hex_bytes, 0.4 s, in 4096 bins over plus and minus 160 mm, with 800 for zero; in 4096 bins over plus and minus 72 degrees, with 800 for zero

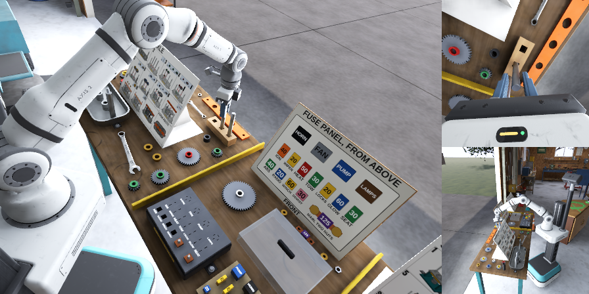R 100 651 828, 0 100 0, 40 0 92, 28. Base. Camera 774, 9 71 70, 99 -13 0

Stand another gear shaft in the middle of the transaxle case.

8027FE804800800800FF2800800800
